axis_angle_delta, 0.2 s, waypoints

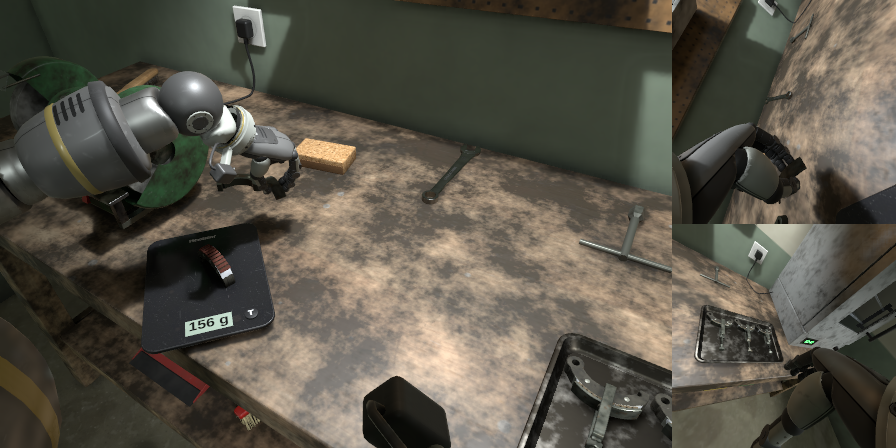R 520 48 215, 0 0 -100, 100 0 0, 81, tips 13 -10 103, 18 89 104, 3 90 105, -11 90 102, -24 88 86. L 405 645 90, -8 28 -96, -96 -27 0, 14, tips 13 -26 104, 20 -53 105, 5 -52 105, -8 -35 52, -18 -34 47. Camera 400 34 497, 12 77 -63, 98 -19 -5

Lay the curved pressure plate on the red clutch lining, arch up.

right position: -0.1 -0.1 0.0
left position: -3.2 -3.5 1.3; rotation: 0.38 0.14 0.91 5.0; gripper: 0.0; thumb: 0.0 -0.4 -0.1; index: 0.0 0.2 -0.1; middle: 0.0 0.2 -0.1; ring: 0.0 0.0 0.1; little: 0.0 0.0 0.0
